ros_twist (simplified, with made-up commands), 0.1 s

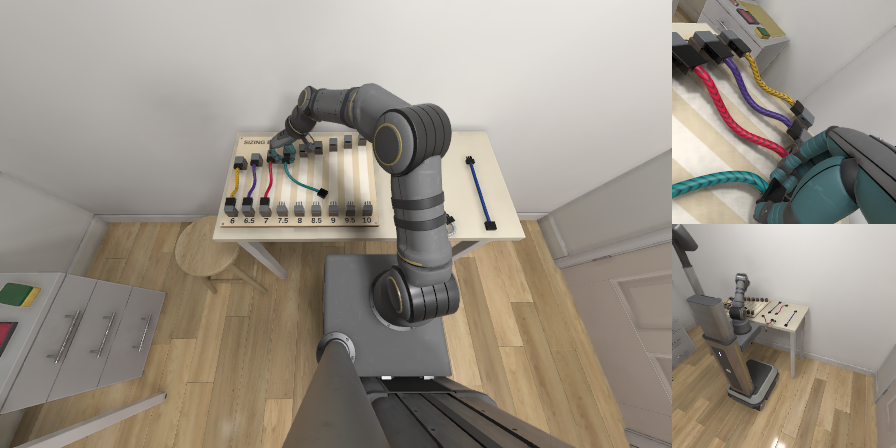R 475 318 853, 0 0 -100, 5 100 0, 21, tips 15 22 105, 18 54 106, 4 55 105. Base. Head 0 66. Camera 0 159 1415, 41 0 -91, 0 -100 0

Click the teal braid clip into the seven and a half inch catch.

twist: {linear: {x: 0.032, y: -0.001, z: -0.005}, angular: {x: 0.00, y: -0.05, z: 0.13}}
gripper: {position: 0.006}
thumb: {thumb_x: 0.000, thumb_y: 0.000, thumb_z: 0.000}
index: {index_x: 0.000, index_y: 0.000, index_z: 0.000}
middle: {middle_x: 0.000, middle_y: 0.000, middle_z: 0.000}
cmd_vel: {linear: {x: 0.000, y: 0.000}, angular: {z: 0.00}}
head: {pan: 0.00, tilt: 0.00}
